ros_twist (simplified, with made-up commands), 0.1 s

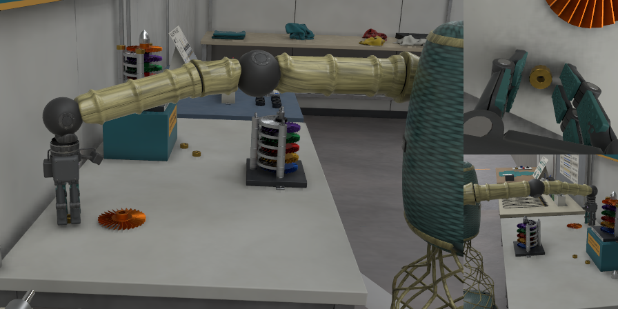R 960 203 23, 0 -1 -100, -41 91 -1, 44. Base. Camera 365 1388 579, 17 -94 -30, -98 -19 3

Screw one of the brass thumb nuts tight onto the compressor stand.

twist: {linear: {x: 0.000, y: 0.000, z: 0.000}, angular: {x: 0.00, y: 0.00, z: 0.00}}
gripper: {position: 0.044}
cmd_vel: {linear: {x: 0.000, y: 0.000}, angular: {z: 0.00}}
